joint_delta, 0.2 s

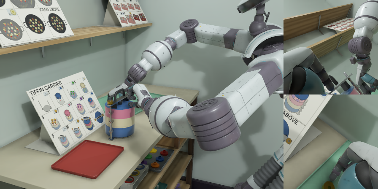R joints 124 39 -123 98 51 -48 83, 818 -172 25, 0 1 -100, 100 -3 0, 22, tips 21 29 153, 23 88 155, 9 54 92. L joints 92 65 -93 126 -61 -26 121, 664 79 177, 66 -51 -55, -32 48 -82, 0, tips 22 -45 152, 24 -75 155, 9 -54 93. Torso joints 456. Base. Camera 280 1416 635, 23 -93 -29, -97 -24 1

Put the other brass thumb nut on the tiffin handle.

R500499500498502500499495t500504500i500497501m500500500 L496497500496494500505521t502522504i499500500m499500500 B500500500
